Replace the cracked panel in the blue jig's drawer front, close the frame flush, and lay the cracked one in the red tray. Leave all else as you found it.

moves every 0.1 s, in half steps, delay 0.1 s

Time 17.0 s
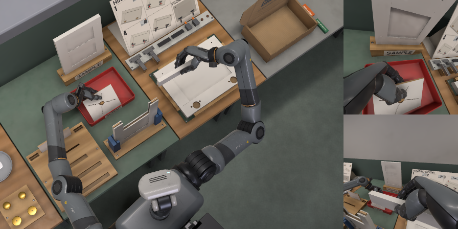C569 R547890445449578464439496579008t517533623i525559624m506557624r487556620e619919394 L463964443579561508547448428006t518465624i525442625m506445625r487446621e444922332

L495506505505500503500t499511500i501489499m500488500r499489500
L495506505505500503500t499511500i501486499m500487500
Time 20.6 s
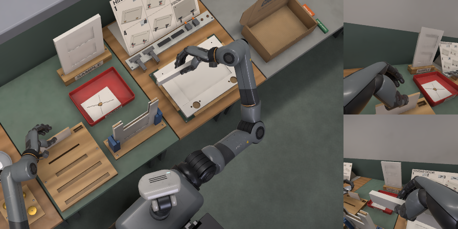C569 R547890445449578464439496579008t517533623i525558624m506557624r487556620e619919394 L422940390553572544557508418030t517477624i526430625m506430625r485429621e420932264

L499534502t500495500i500505500m500505500r500504500
L501554504m500505500
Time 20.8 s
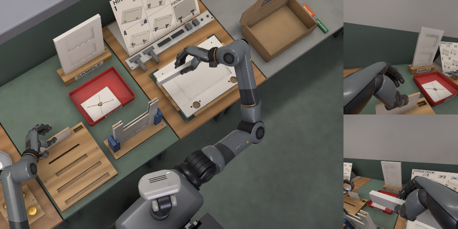C569 R547890445449578464439496579008t517533623i525558624m506557624r487556620e619919394 L421942391553572544557508418028t517475624i525432625m506431625r485430621e420933264

L501564504500498500500t500496500i500505500m500505500r500504500
L500554502t500496500i500505500m500505500r500504500
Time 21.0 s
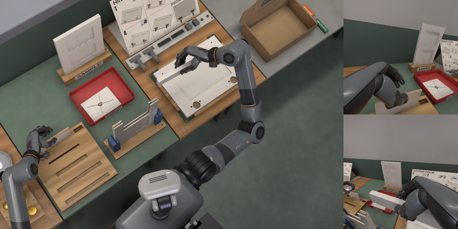C569 R547890445449578464439496579008t517533623i525558624m506557624r487556620e619919394 L421950391553572544558508419020t517472624i525435625m506435625r486433621e422936264

L500538502t500496500i500505500m500505500r500504500
L500520500500498500500t500496500i499506500m500505500r500504500
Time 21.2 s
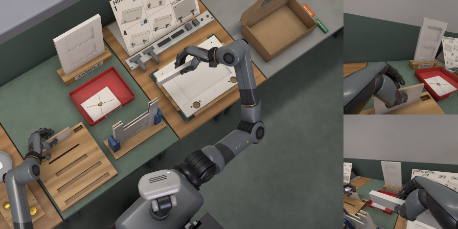C569 R547890445449578464439496579008t517533623i525558624m506557624r487556620e619919394 L421954392553572545558508419016t517470624i525438625m506437625r486435621e423938263

Lt500496500i499506500m500505500r500504500
L500500500t500496500i499506500m500505500r500504500
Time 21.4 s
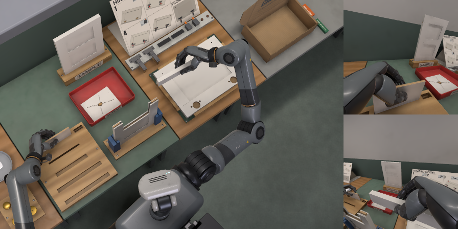C569 R547890445449578464439496579008t517533623i525558624m506557624r487556620e619919394 L421955392553572545558508419011t517468624i525441625m506440625r486437621e423938263

L500500500t500496500i499506500m500505500r500504500
Lt500495500i500505500m500505500r500504500
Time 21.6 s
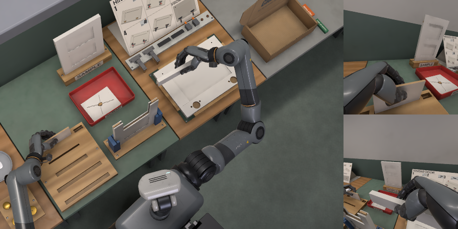C569 R547890445449578464439496579008t517533623i525558624m506557624r487556620e619919394 L421955392553572545559508419005t517466624i524444625m506443625r486440621e423938263

Lt501494498i500505498m500502499r501506500
Lt502481492i499512494m500504497r501509500
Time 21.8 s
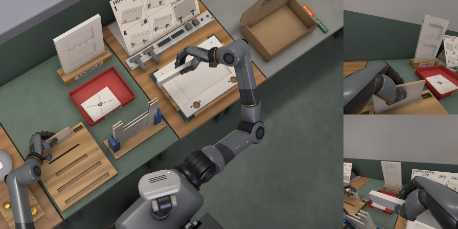C569 R547890445449578464439496579008t517533623i525558624m506557624r487556620e619919394 L421955392553572545559508419003t517465624i524445626m506446625r486442621e423938263

Lt504469484i499519490m500507495
Lt505466482i498521489m500509495
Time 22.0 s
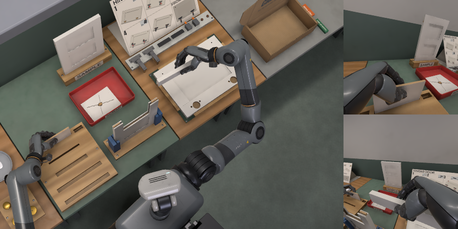C569 R547890445449578464439496579008t517533623i525558624m506557624r487556620e619919394 L421955392553572545559508419001t517463623i524446625m506446624r487447621e423938263

Lt505467483r500506497
Lr501507497
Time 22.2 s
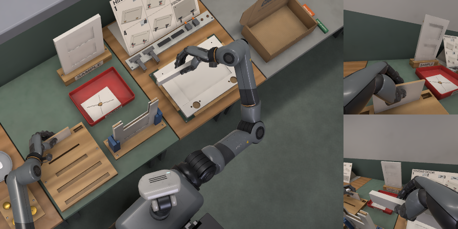C569 R547890445449578464439496579008t517533623i525558624m506557624r487556620e619919394 L421955392553572545559508419000t517462622i524446625m506446624r487447622e423938263

hold
hold
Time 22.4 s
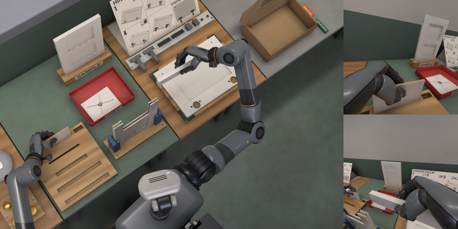C569 R547890445449578464439496579008t517533623i525558624m506557624r487556620e619919394 L421955392553572545559508419000t517462623i524446625m506446624r487448621e423938263

L500484500
L500468500
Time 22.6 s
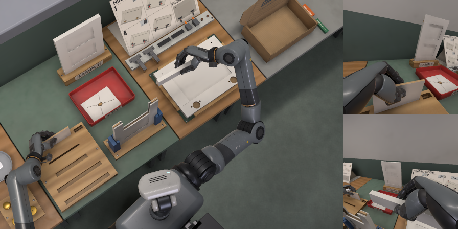C569 R547890445449578464439496579008t517533623i525558624m506557624r487556620e619919394 L421955392553572545559508419000t517462623i524446625m506446624r487448622e423937263

L500454498
L502442500
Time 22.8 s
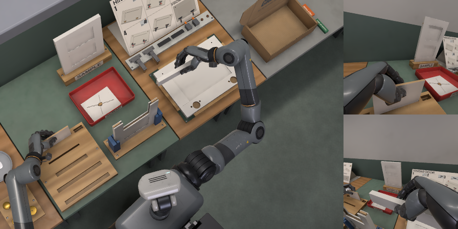C569 R547890445449578464439496579008t517533623i525558624m506557624r487556620e619919394 L421951392553572545559508419000t517462623i524446625m506446624r487448622e422935263

L506426501
L513412503
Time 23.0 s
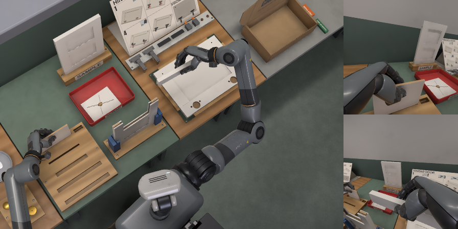C569 R547890445449578464439496579008t517533623i525558624m506557624r487556620e619919394 L422944392553572545559508419000t517462623i524446625m506447624r487448621e420932264

L530406505e482468519
L545408506t505468484i498522489m500508496r501507497
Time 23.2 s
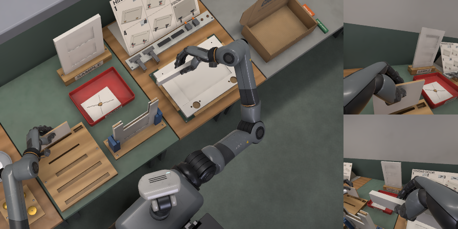C569 R547890445449578464439496579008t517533623i525558624m506557624r487556620e619919394 L424934392553572545559508419000t517462623i524446625m506447624r487448621e418928266

L553410508
L554412510500502500500
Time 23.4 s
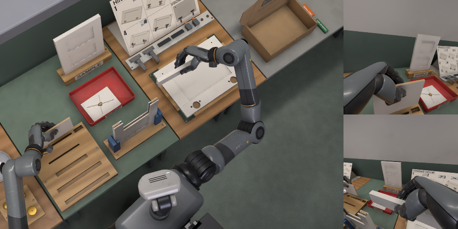C569 R547890445449578464439496579008t517533623i525558624m506557624r487556620e619919393 L431922393553572545559508419000t517462623i524446625m506447624r487449621e415924269

L558410511
L558412509
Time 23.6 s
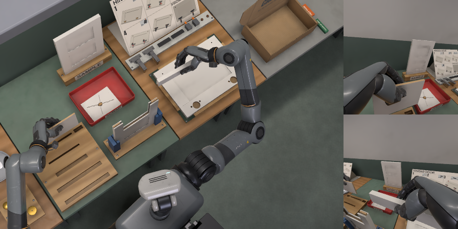C569 R547890445449578464439496579008t517533623i525558624m506557624r487556620e619919393 L437912394553572545558508419000t517462623i524446625m506447624r487449621e413920273

L558410509
L558412509e492458553
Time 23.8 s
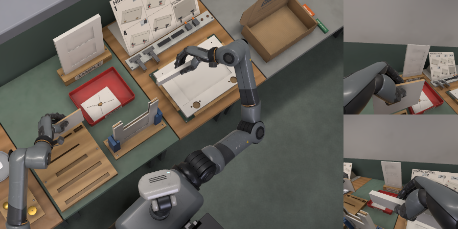C569 R547890445449578464439496579008t517533623i525558624m506557624r487556620e619919393 L442905395553572545558508419000t517462623i524446625m506447624r487449621e412914278

L558412509
L560414509
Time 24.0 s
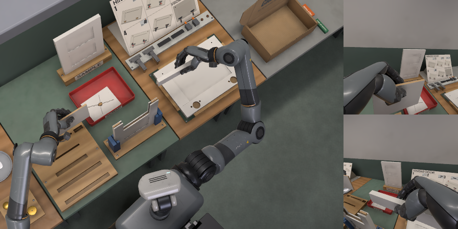C569 R547890445449578464439496579008t517533623i525558624m506557624r487556620e619919393 L448895396553572545558508419000t517462623i524446625m506447624r487449621e411909284

L566420511
Rt503533486 L575426511m500507497r501507496
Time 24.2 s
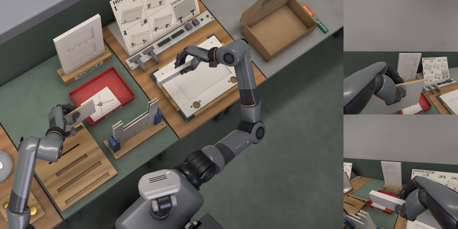C569 R547890445449578464439496579008t517533623i525558624m506557624r487556620e619919393 L455886397553572545558508419000t517462623i524446625m506447624r487449621e411903291

L583442513
L592458515
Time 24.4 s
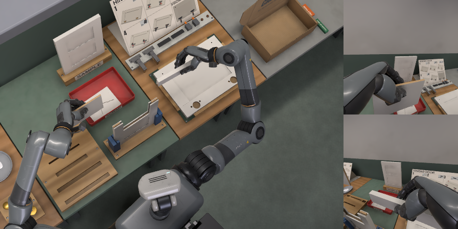C569 R547890445449578464439496579009t517532624i524558624m506557623r487556620e619919393 L466877399553572544558507419000t517463623i524446625m506447624r487449621e412897297

L600474515e524466566
L602488515
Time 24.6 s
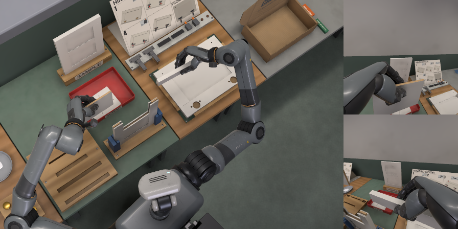C569 R547890445449578464439496579009t517532624i524558624m506556623r487555620e619919393 L477874401553572544558507419000t517463623i524446625m506447624r487449621e415893305

L603496517
L600500515
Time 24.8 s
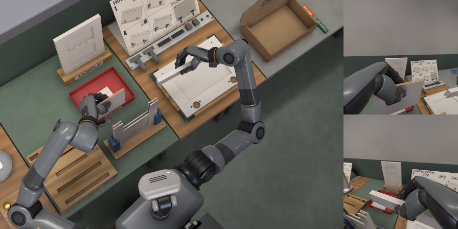C569 R547890445449578464439496579009t517532624i524558624m506556623r487555620e619919393 L486874402553572544558507419000t517463623i524446625m506447624r487449621e419889312

L590508514
L573518512
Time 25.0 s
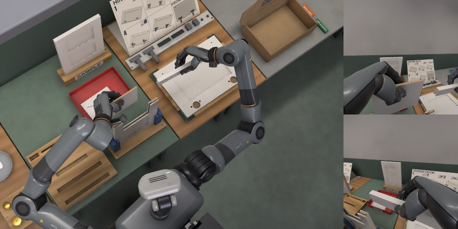C569 R547890445449578464439496579009t517532624i524558624m506556623r487555620e619919393 L499875404553572544558508419000t517463623i524446625m506447624r487449621e423886318

L542526504
L516528500
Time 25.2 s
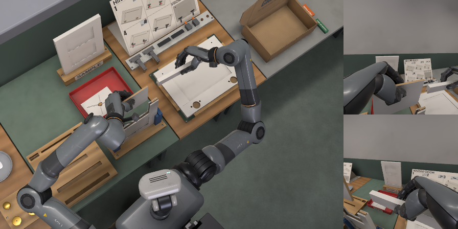C569 R547890445449578464439496579009t517532624i524558624m506556623r487555620e619919393 L504877405553572544558508419000t517463623i524446625m506447624r487449621e425885320

L500518500502500500500
L498506499
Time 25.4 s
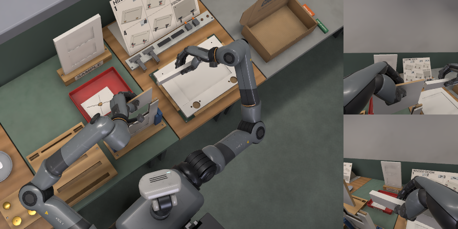C569 R547890445449578464439496579009t517532624i524558624m506556623r487555620e619919393 L505880405553572544558508419000t517463623i524446625m506447624r487449621e424886320

Rt504535484i498481491r500498499
hold
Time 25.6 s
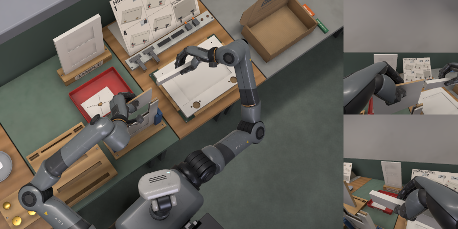C569 R547890445449578464439496579009t517532624i524558624m506556623r487555620e619919393 L505880405553572545558508419000t517463623i524446625m506447624r487449621e424886320

L500500498
L501508498504502501500
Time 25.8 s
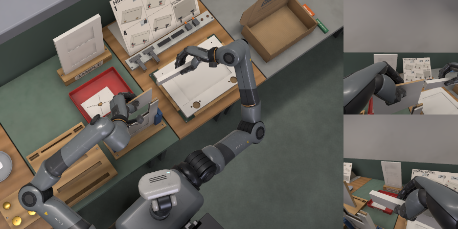C569 R547890445449578464439496579009t517532624i524558624m506556623r487556620e619919393 L505880405553572545558508419000t517463623i524446625m506447624r487449621e424887320

L503516497509502504500
L503522495507502503500
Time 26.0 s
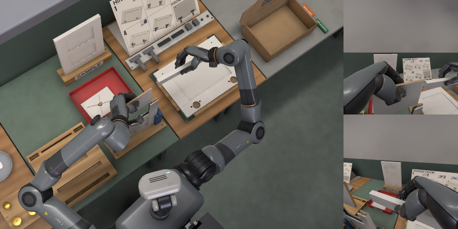C569 R547890445449578464439496579009t517532624i524558624m506556623r487556620e619919393 L505882405553571547557512418000t517463623i524446625m506447624r487449621e424888319

L503522495504502501500
L501512498
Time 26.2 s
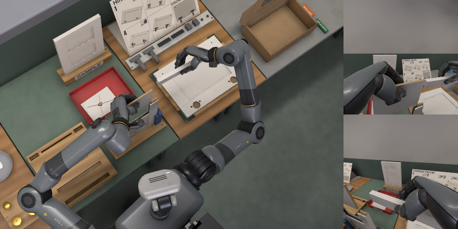C569 R547890445449578464439496579009t517532624i524558624m506556623r487556620e619919393 L505884405553571547556513418000t517463623i524446625m506447624r487449621e423889319

Lm500506498
L500500500
